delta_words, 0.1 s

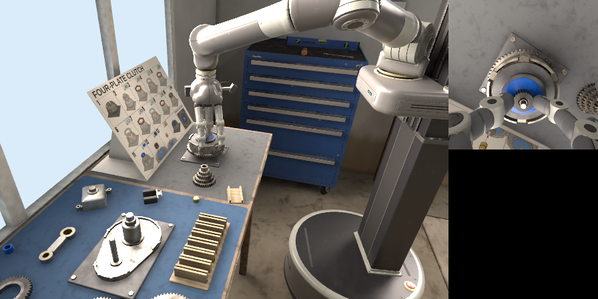R -45 472 932, 0 100 0, 25 0 -97, 23, tips 0 -24 175, 30 100 175, 0 22 178, -30 99 175. Camera 570, 2 51 86, 100 -4 0

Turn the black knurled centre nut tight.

R right 0 cw 24 close 14t500510496i500500500m500483494r500500500
